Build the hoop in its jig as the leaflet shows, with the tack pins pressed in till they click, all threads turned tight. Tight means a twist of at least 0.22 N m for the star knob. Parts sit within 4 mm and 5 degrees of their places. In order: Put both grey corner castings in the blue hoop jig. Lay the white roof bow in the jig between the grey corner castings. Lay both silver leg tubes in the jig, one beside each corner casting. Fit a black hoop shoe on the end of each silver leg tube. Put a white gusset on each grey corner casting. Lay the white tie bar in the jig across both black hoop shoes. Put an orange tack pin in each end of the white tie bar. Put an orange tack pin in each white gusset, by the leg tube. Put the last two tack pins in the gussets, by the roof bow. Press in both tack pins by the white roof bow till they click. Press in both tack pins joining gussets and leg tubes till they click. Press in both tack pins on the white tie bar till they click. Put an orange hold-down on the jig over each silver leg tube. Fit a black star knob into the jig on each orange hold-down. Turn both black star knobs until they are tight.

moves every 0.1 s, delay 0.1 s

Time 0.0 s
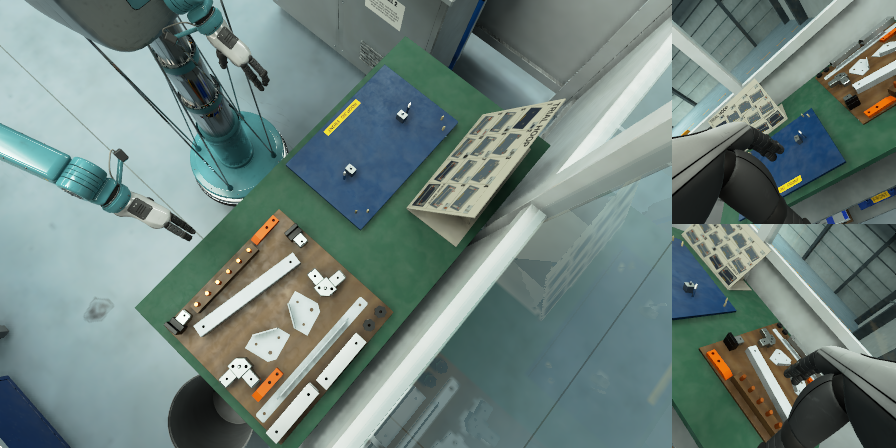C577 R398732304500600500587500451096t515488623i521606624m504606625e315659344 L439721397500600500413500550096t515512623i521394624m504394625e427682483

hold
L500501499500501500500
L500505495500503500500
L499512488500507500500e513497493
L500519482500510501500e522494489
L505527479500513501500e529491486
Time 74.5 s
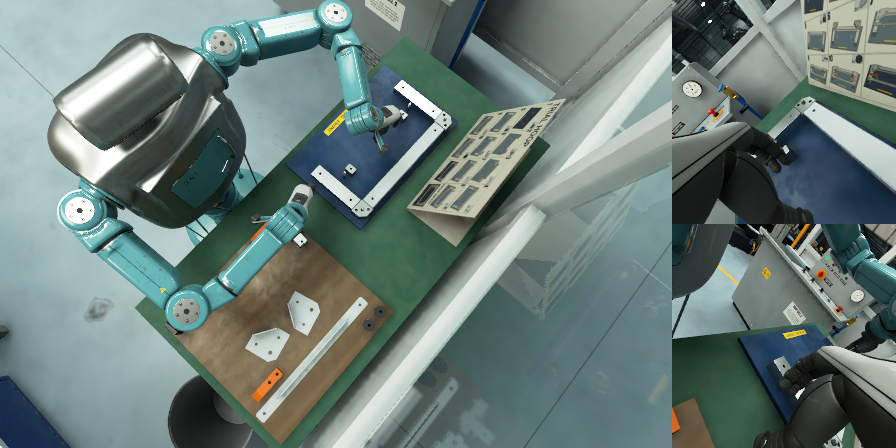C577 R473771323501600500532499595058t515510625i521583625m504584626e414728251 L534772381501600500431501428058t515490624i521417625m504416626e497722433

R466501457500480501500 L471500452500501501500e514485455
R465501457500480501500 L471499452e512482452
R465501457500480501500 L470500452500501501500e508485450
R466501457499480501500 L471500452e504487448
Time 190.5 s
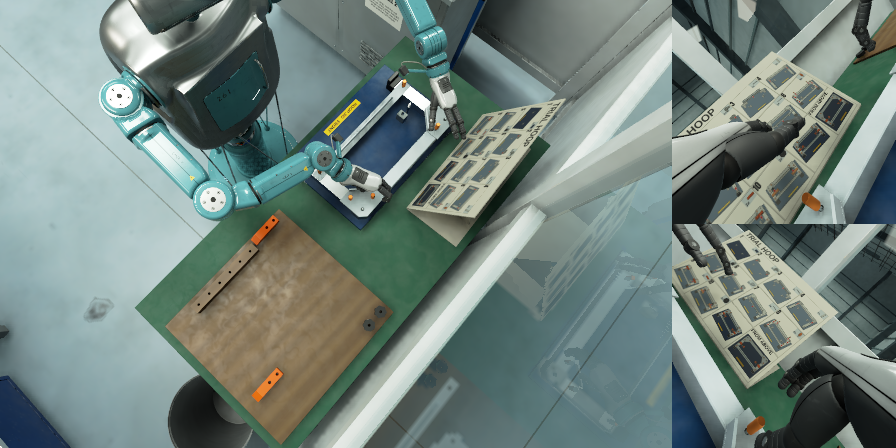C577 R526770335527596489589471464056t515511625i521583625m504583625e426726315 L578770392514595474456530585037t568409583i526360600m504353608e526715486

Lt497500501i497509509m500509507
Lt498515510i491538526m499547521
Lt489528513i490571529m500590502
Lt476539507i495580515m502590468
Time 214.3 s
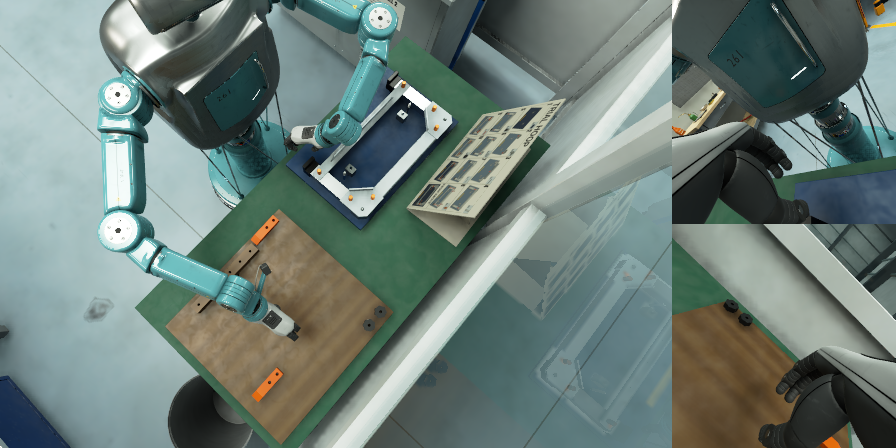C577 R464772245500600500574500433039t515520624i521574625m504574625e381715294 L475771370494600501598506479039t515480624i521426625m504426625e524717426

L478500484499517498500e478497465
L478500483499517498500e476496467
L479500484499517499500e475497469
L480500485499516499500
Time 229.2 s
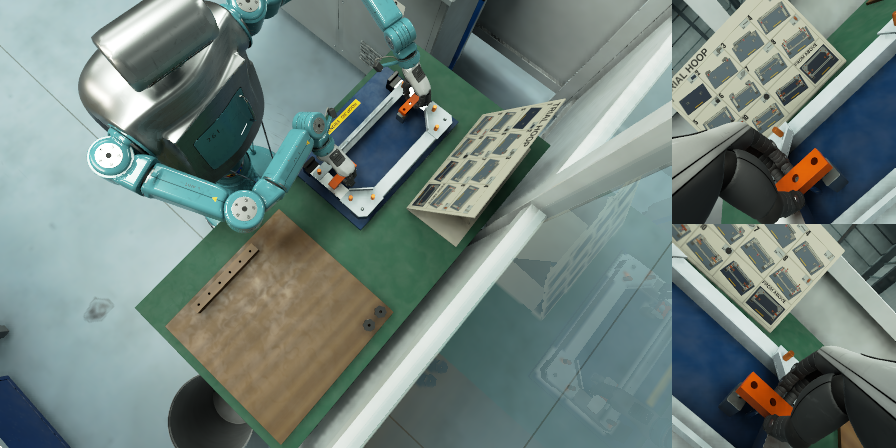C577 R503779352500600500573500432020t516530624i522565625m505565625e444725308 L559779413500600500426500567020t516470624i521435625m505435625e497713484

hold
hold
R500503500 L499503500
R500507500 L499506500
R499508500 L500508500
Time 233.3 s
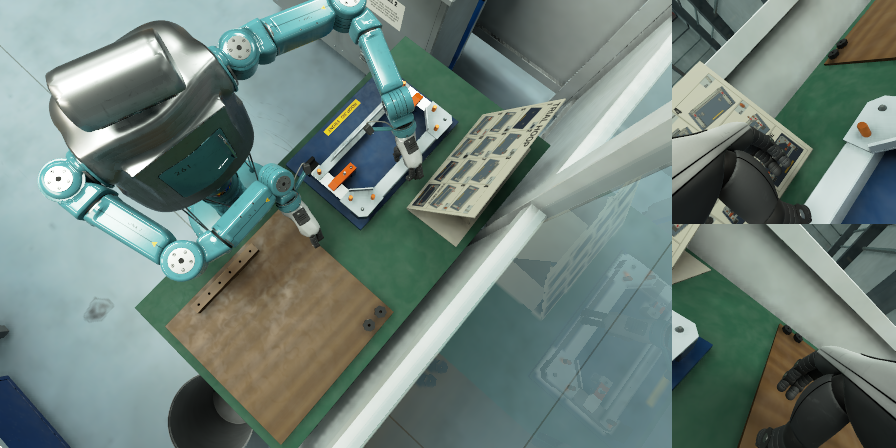C577 R477772303500600500553500415049t515515625i521579625m504579626e408723276 L546772348500600500446500584049t515485624i521421626m504421625e505712434

B505468448
R501500501500500500500 L501500502 B504475460
B503484474
B501493489
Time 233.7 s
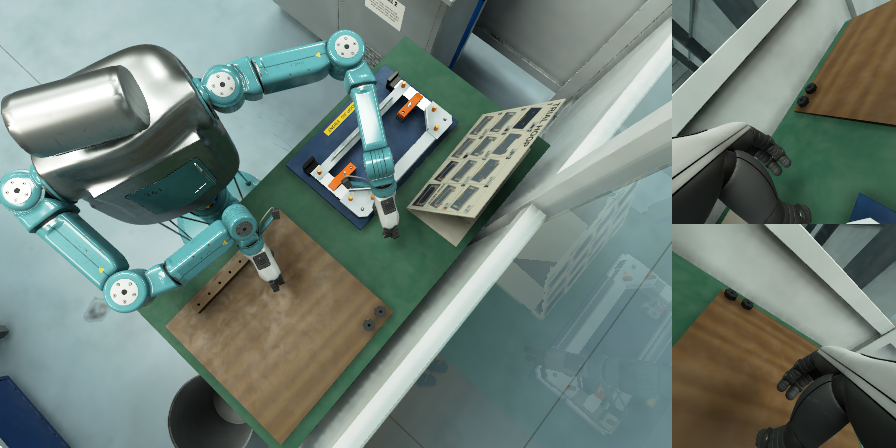C577 R454772277500600500538500408049t515515625i521579625m504579626e382723262 L530772310500600500461500592049t515485624i521421626m504421625e503712402

hold
hold
hold
hold
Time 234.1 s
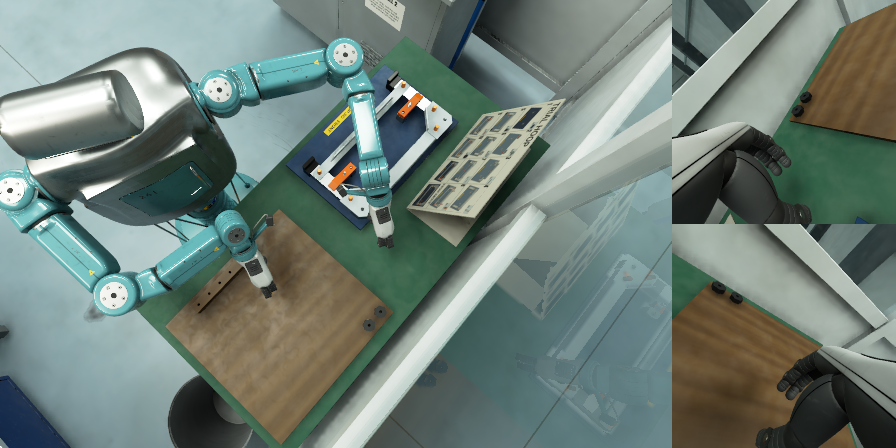C577 R451771275500600500537500407049t515515625i521579625m504579626e379723261 L528772307500600500463500593049t515485624i521421626m504421625e503711399

hold
hold
R497500494500499500500 L500500494500499500500
R492500485 L500500486500497500500
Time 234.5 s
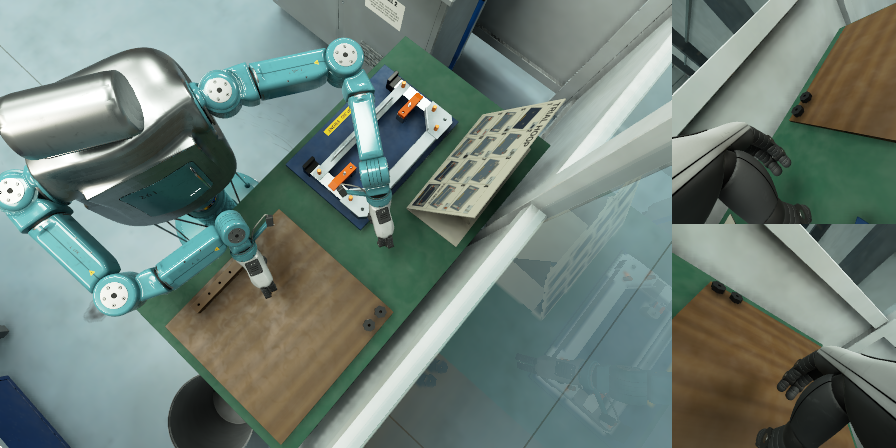C577 R451772275500600500537500407049t515515625i521579625m504579626e378723260 L528772306500600500462500593049t515485624i521421626m504421625e503712398

R485500472500497500500 L501500473500494500500
R479500461500496500500 L502500463500491500500
R475500453500495500500 L502500455500489500500
R474500450500495500500e457494474 L502500451500489499500
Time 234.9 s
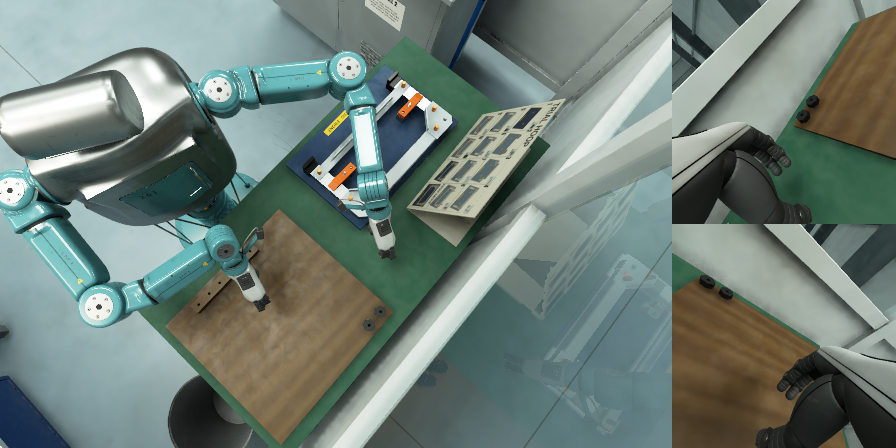C577 R445772264500600500540500408049t515515625i521579625m504579626e370723253 L528772296499600500455500589049t515485624i521421626m504421625e505715389

R473500450500494500500e457492477 L502500449500488499500
R473500450500494500500e457494481 L502499448500488499500
R473500449500495500500e458496486 L502500448500488499500
R473500450500495500500e460496489 L502501449500488499500
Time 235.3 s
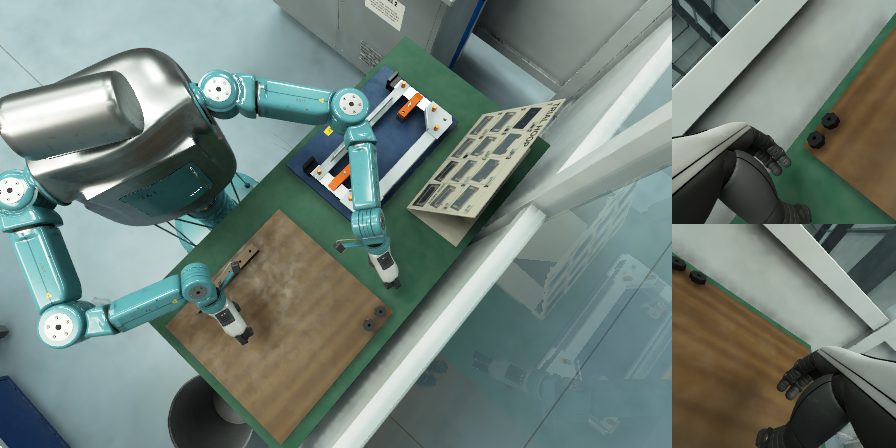C577 R433772240500600500549500413049t515515625i521579625m504579626e347720242 L529772272499600500439499579049t515485624i521421626m504421625e504720360

R473500450500495500500e463496492 L502508453500489499500
R473500449500495500500e466496494 L502514459499491499500
R473500450500494500500e469496496 L501514472499494499500
R473500450500494500500e473497498 L501512485500496499500
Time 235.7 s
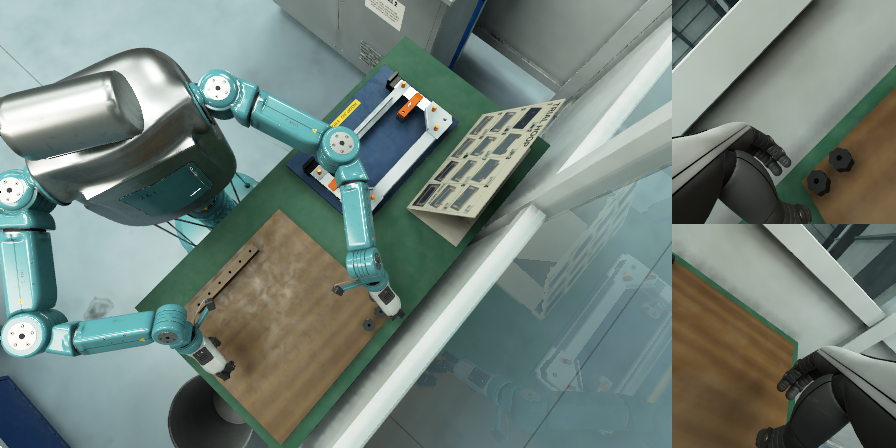C577 R423772221500600500554500416049t515515625i521579625m504579626e335718239 L530774255499600500429499570049t515485624i521421626m504421625e499721344

R473499450500495500500e479496499 L501507493
R473500450500495500500
R473500450500495500500
R474500450500495500500
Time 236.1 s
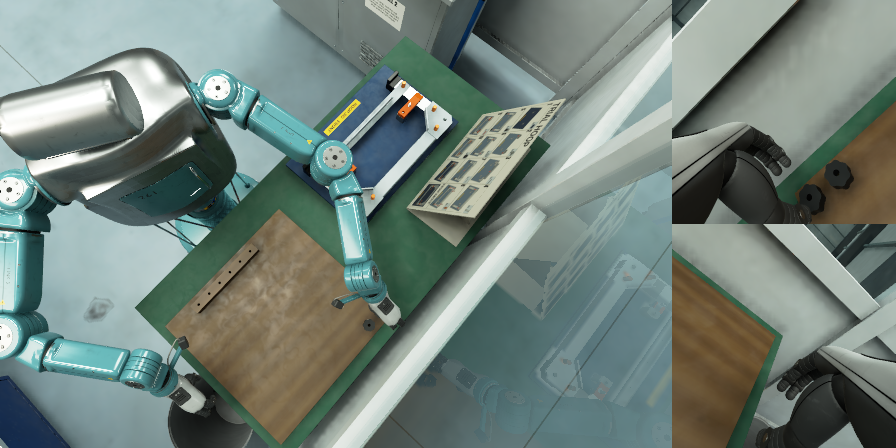C577 R410772197500600501562501422049t515515625i521579625m504579626e325717239 L530778250500600500426500567049t515485624i521421626m504421625e496723338

R475500453499495500500
R478500459499495500500
R484500470
R490501482500498500500
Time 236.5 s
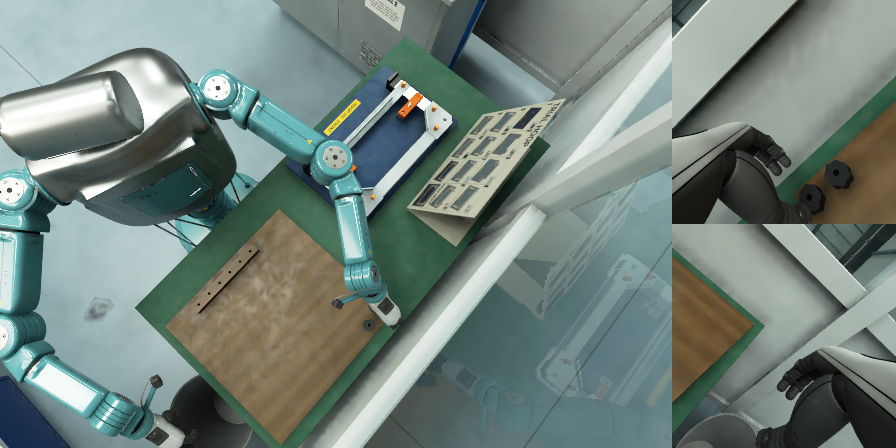C577 R401771179500600500567500426049t515515625i521579625m504579626e325718239 L530778250500600500426500567049t515485624i521421626m504421625e496723338

R496501492
R499500498
R500499500499500500500
hold
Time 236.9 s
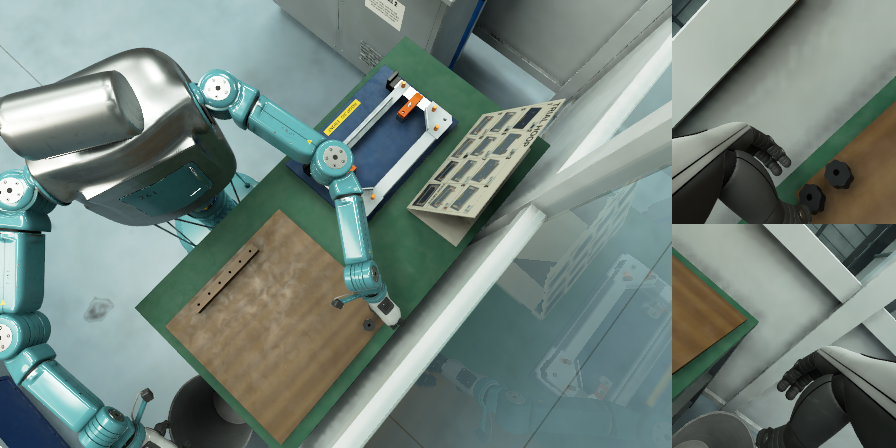C577 R398772174500600501568501427049t515515625i521579625m504579626e327718239 L530778250500600500426500567049t515485624i521421626m504421625e496723338

hold
hold
R501500500
L501500501
hold
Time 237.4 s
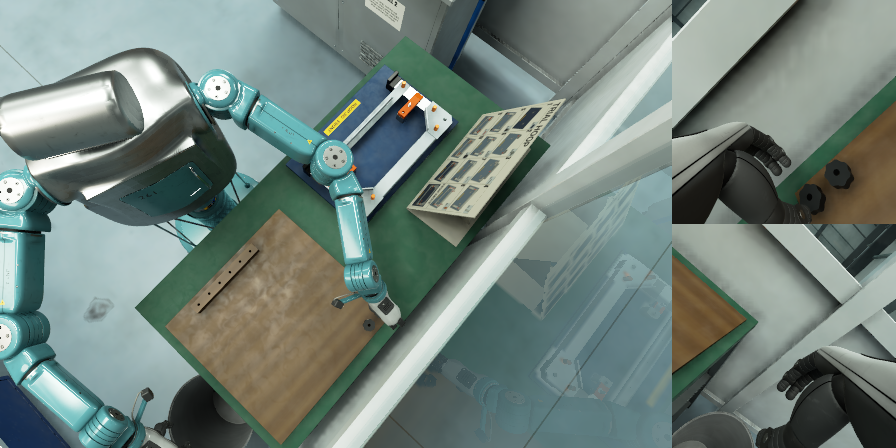C577 R398772174500600500568500427049t515515625i521579625m504579626e327718239 L530778250500600500426500567049t515485624i521421626m504421625e496723338

hold
hold
L500500500500504500500
L500500500500508500500
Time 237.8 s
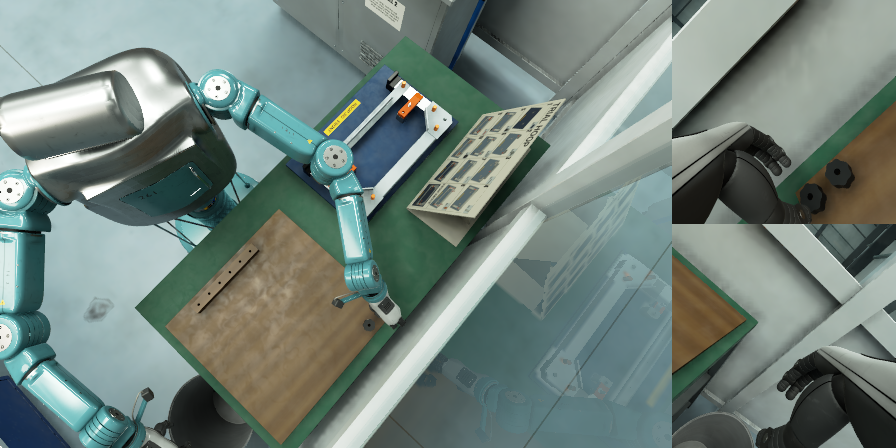C577 R398772174500600500568500427049t515515625i521579625m504579626e327718239 L531778251500600500427500568049t515485624i521421626m504421625e496723338

L500503500500513500500
L499507500499516500500
L499515500499516501500
L499521500500514501500
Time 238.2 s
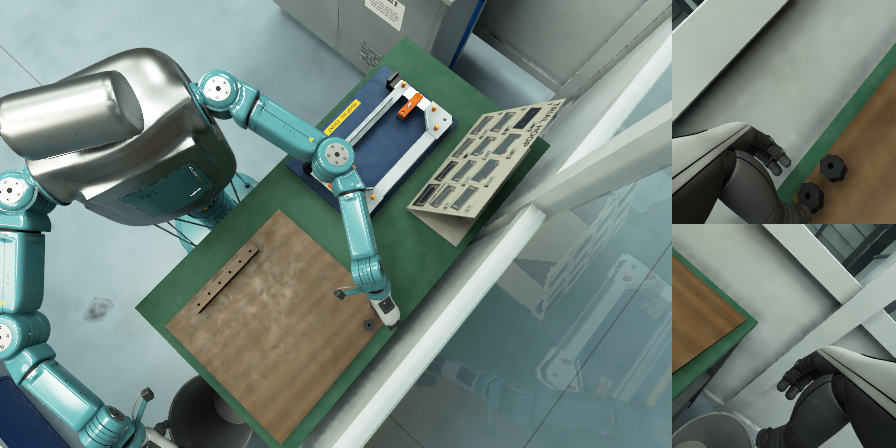C577 R398772174500600500568500427049t515515625i521579625m504579626e327718239 L530780251500600500441500581049t515485624i521421626m504421625e497724340

L499525500500509500500
L500524500500504500500
L500518500
L500511500
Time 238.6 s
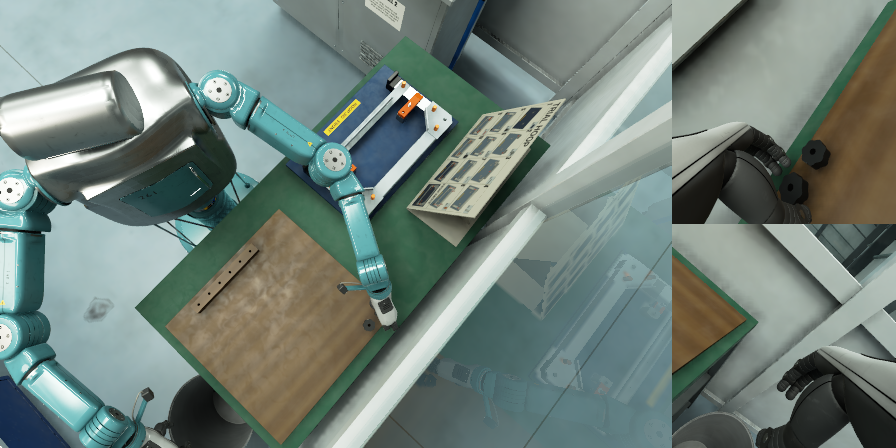C577 R398772174500600500568500427049t515515625i521579625m504579626e327718239 L530790251500600500451500587049t515485624i521421626m504421625e495728339

hold
hold
hold
Lt500493500i500506500m500505500
Lt500487500i500512500m500511500
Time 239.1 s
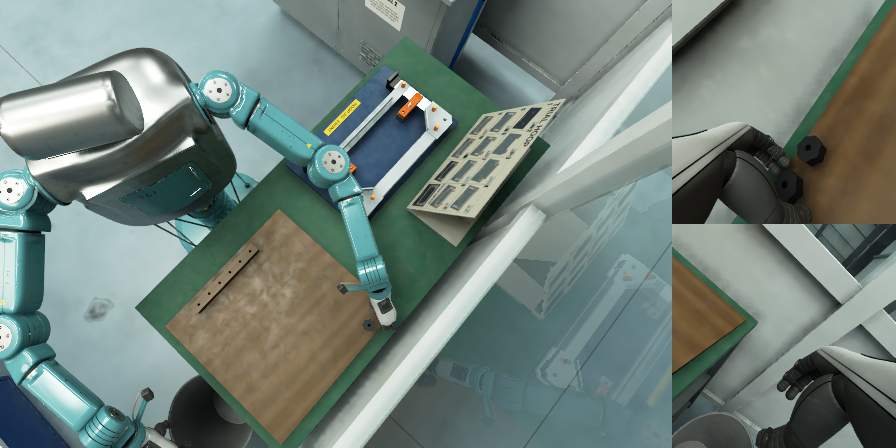C577 R398772174500600500568500427049t515515625i521579625m504579626e327718239 L530792251499600500451500587049t515485624i521421626m504421625e494730338

Lt500487500i500513500m500512500
Lt500489500m500512500
Lt500501500i500502500m501500500
Lt501490497i499507498m501502499
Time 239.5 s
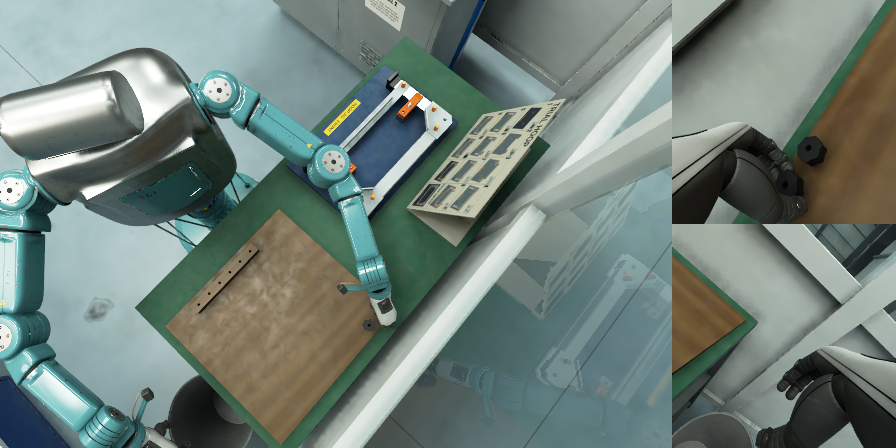C577 R398772174500600500568500427049t515515625i521579625m504579626e327718239 L530791251500600500451500587029t515476625i522432626m504432626e494730338

L500501500t502479493i499513495m501505497
Lt503472490i499517494m500508496
L499497500
L498491501t502473491i499519494m500510497
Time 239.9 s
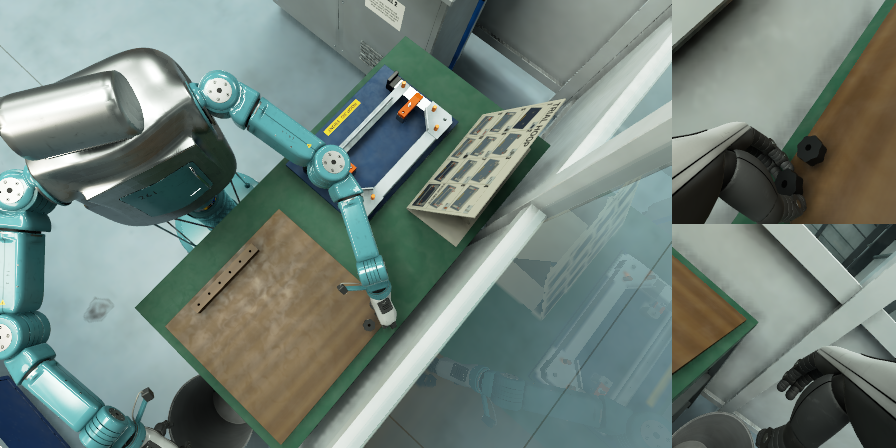C577 R398772174500600500568500427049t515515625i521579625m504579626e327718239 L530792251499600500451500587027t515474624i521432625m504431625e494730338

L494482506e511489514
L486472512t502477493i499517495m501509498
L479466519t502480494i499514496m501507498
L474465523t502477493i499516495m501508497
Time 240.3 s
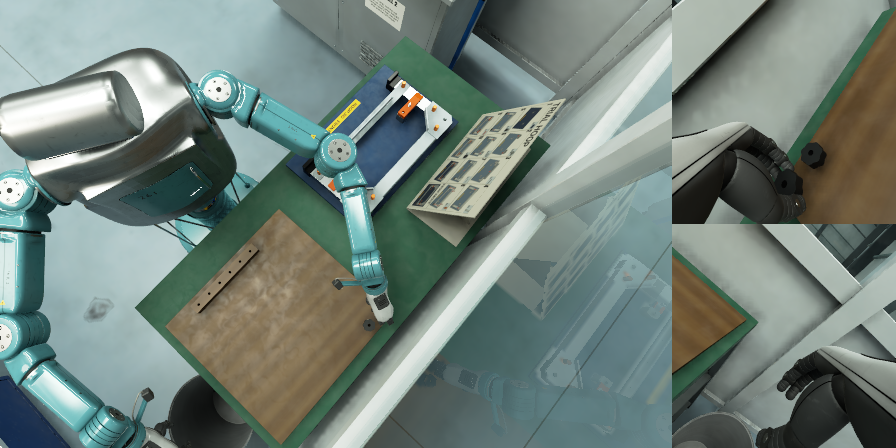C577 R398772174500600500568500427049t515515625i521579625m504579626e327718239 L526782254500600500451500587027t515474624i522432625m504431625e498726344

L471470526t503475492i499518495m500509497
L470477526t503473491i499519494
L474485522
L483494515
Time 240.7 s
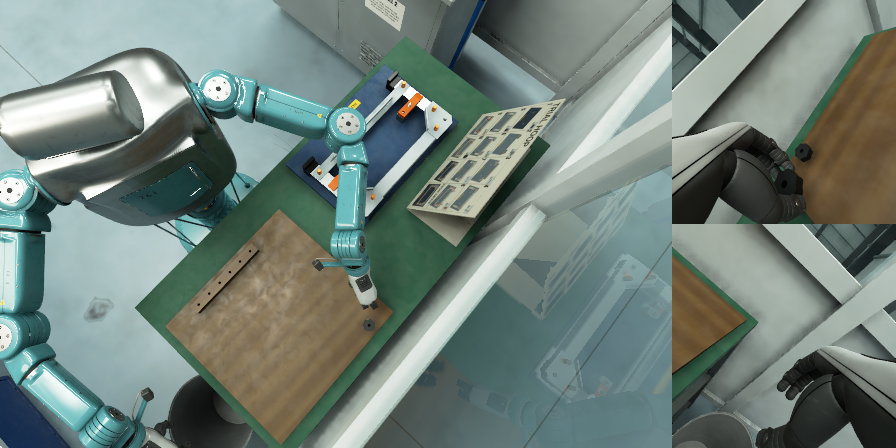C577 R398772174500600500568500427049t515515625i521579625m504579626e327718239 L514771265500600499451501587027t515474624i523433625m504431625e504721358

L491499508m501510497
Lt503477493i498516495m501509497
Lt502481495i498513497m501507498
L500500500
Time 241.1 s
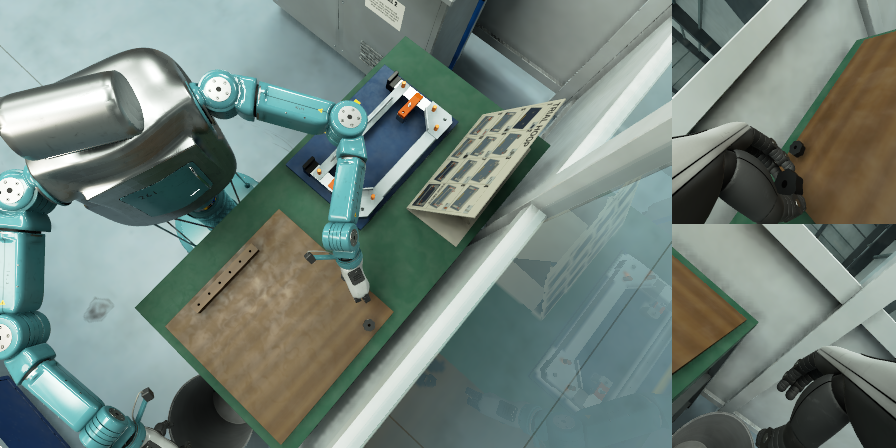C577 R398772174500600500568500427049t515515625i521579625m504579626e327718239 L511770268500600500451500587027t515474624i522433625m504431625e505721362

Li498513496
B500501503
B501505512
R501500501 B501509525
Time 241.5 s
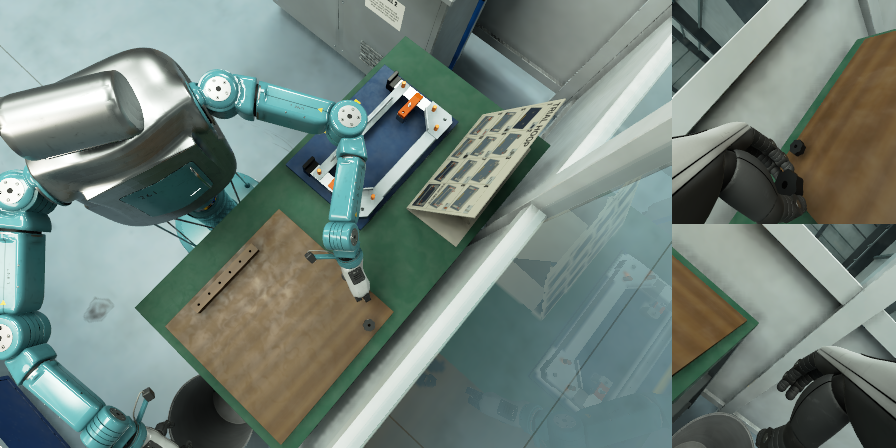C577 R400772175500600500569500427049t515515625i521579625m504579626e327718239 L511770269500600500450500587028t515475624i521433626m504432625e505721363

B502513538
B502517550
B502520559
B502523565
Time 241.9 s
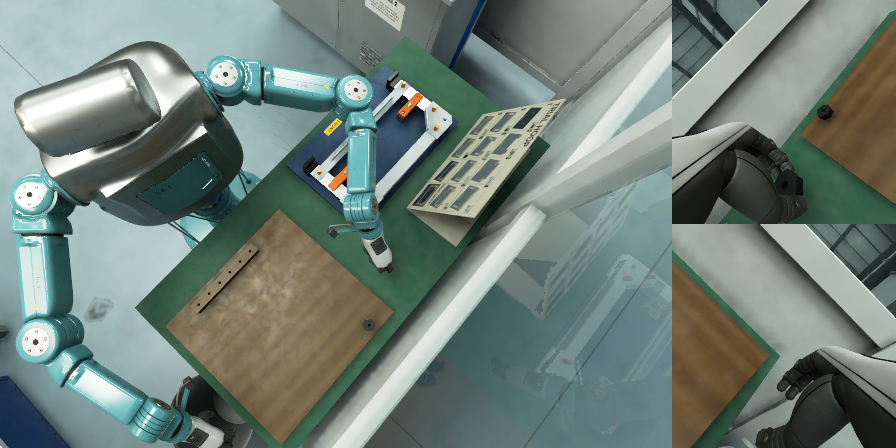C577 R430772183500600500578500437049t515515625i521579625m504579626e346718237 L528770291500600500439500579028t515475624i521433625m504432625e509721380

B502524569
B503525572
B503525572
B502524569
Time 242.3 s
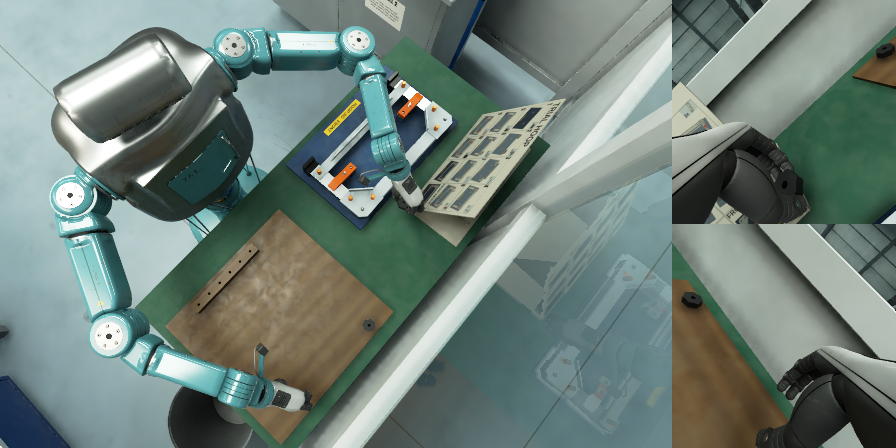C577 R477772205500600500590500456049t515515625i521579625m504579626e383718240 L549770332500600500423500564028t515475624i521433625m504432625e511721414

B502522564
B502519556
B502516547
B501512536
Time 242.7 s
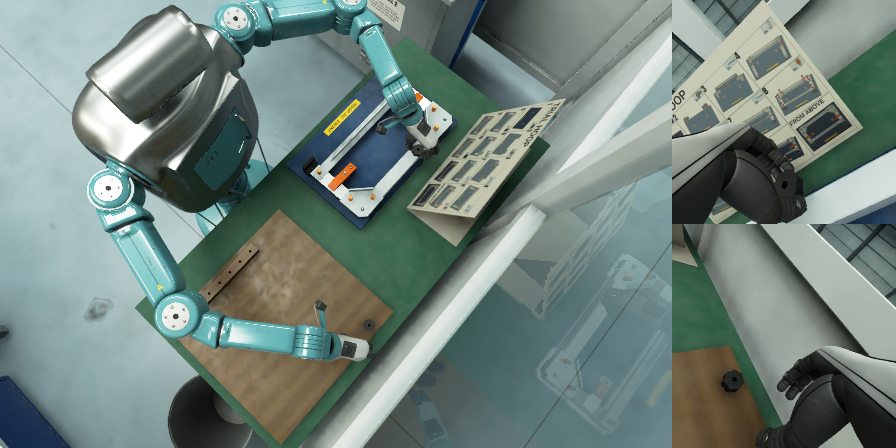C577 R515772235500600500597500475049t515515625i521579625m504579626e421718251 L560770374500600499412500547028t515475624i521433625m504432625e505721451

B501508523
B501503510
hold
hold
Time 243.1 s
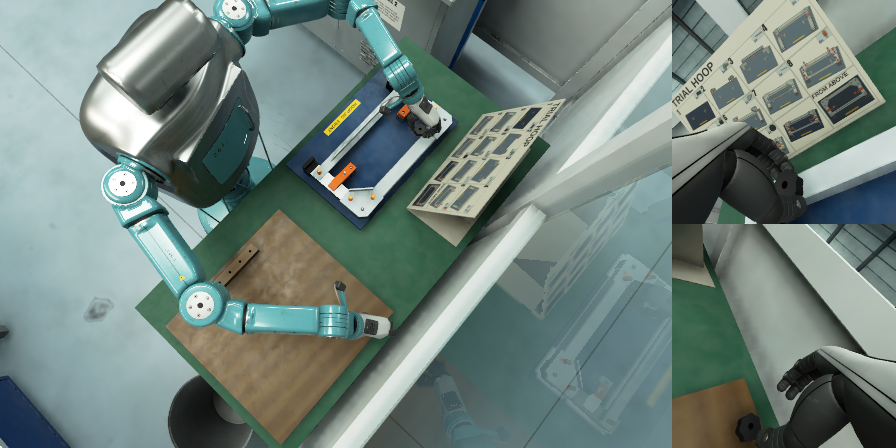C577 R523772243500600500598500479049t515515625i521579625m504579626e427718255 L561770383500600499410500543028t515475624i521433625m504432625e502721457

hold
hold
L500500500
hold
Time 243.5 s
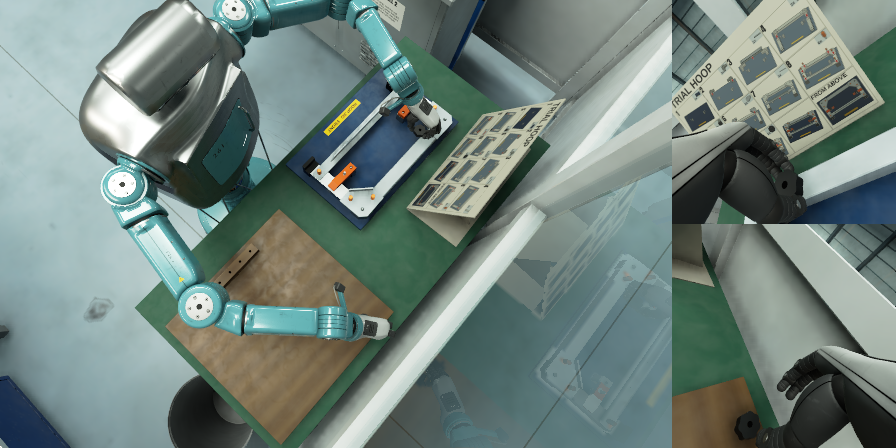C577 R522772242500600500598500479049t515515625i521579625m504579626e427718254 L561770383500600500410500543028t515475624i521433625m504432625e503721457

hold
hold
R500506500 L497500503500498500500
R501513500 L493499506500496500500
R501515500 L488499512500492500500
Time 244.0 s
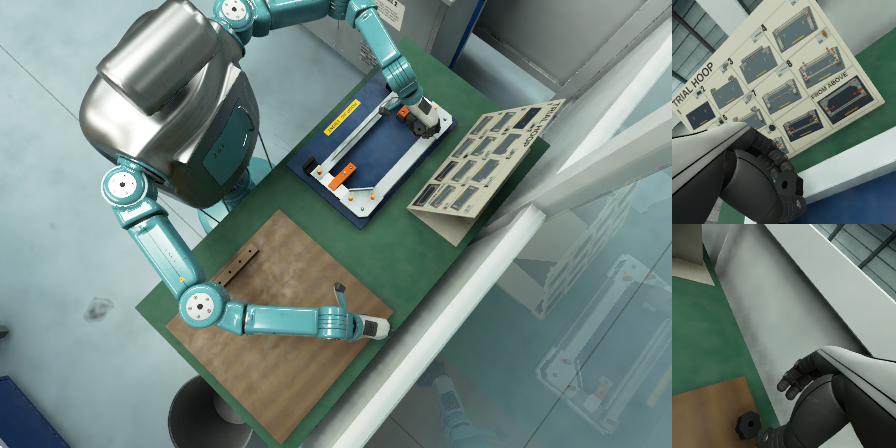C577 R522773242500600500598500479049t515515625i521579625m504579626e427718254 L560770383500600500409500542028t515475624i521433625m504432625e502721457

R500513500 L482500517500488500500
L477500522500485500500
R500502501 L475500523500484500500t503479494m500507497
L475500524500483500500t503476493i500515496m500508497
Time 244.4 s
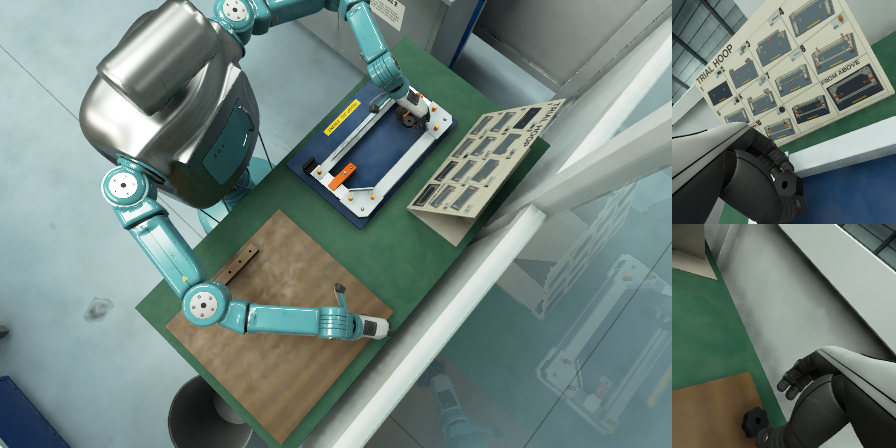C577 R523778242500600500598500479049t515515625i521579625m504579626e428721255 L552770391500600499403500524028t515475624i521433625m504432625e499720464

L475500524501483501500t503473491i499517495m500509497
L474500524501483501500t503472491i499518495
L474500524501483500500
L477500522500485500500t502473491i499518494
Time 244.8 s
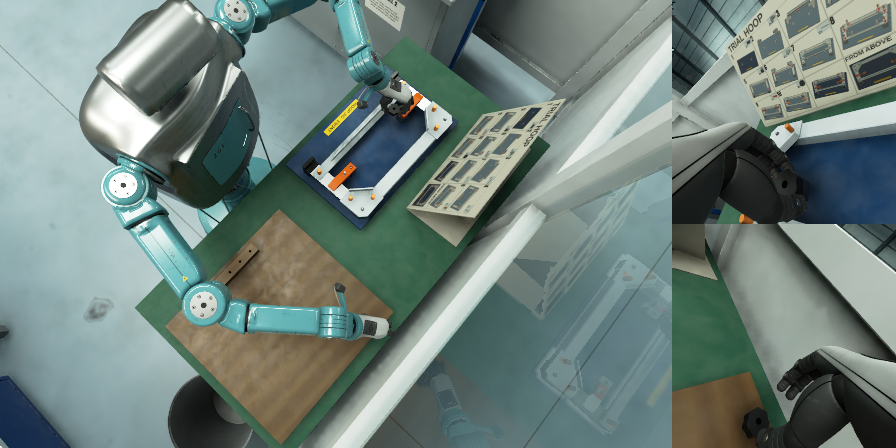C577 R523778242500600500598500479049t515515625i521579625m504579626e428721255 L541770402500600500400500499027t516474624i522433626m503432625e494720471

L480501519500487501500
L486501513501490501500t502476492i499516495m501508497
L492500508501494501500t501479493i499514495m501507497
L496500503t501481494i499512496
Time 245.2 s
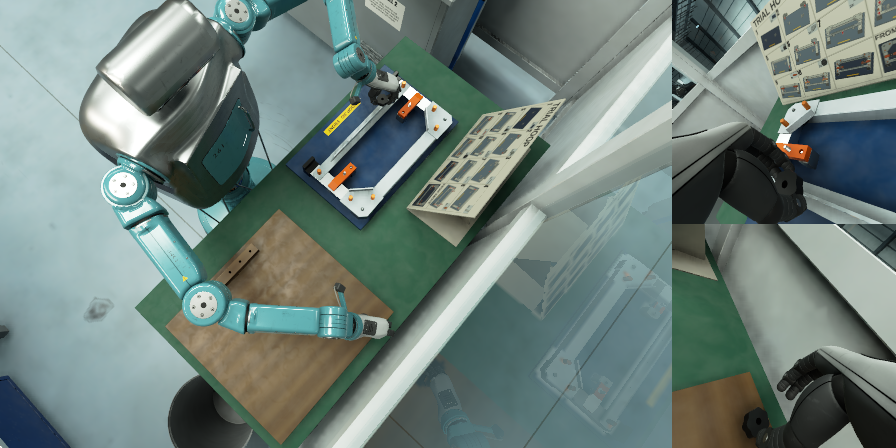C577 R523778242500600500598500479049t515515625i521579625m504579626e428721255 L534770408501600500402500482027t516474624i522433626m504432625e491719475

L499500501
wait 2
L500500500
hold
R499500499
hold
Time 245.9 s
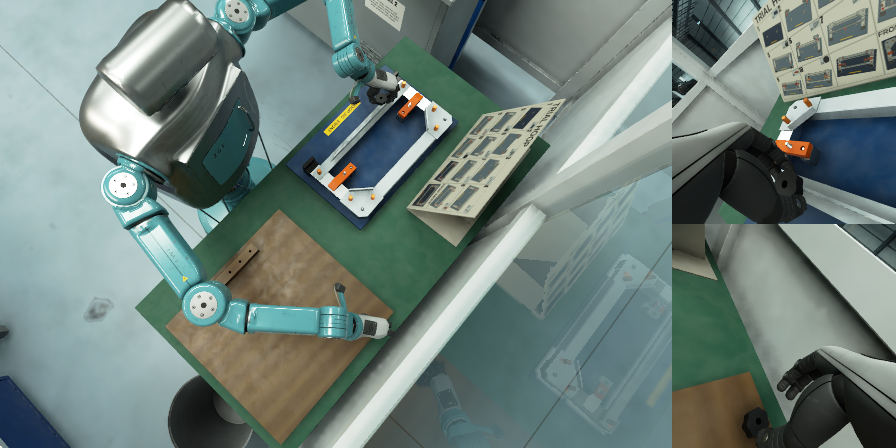C577 R523778242500600500598500479049t515515625i521579625m504579626e428721255 L533770409500600500402500481027t516474624i522433625m504432625e490719476

hold
hold
R500504500500504500500
R501508500500507500500
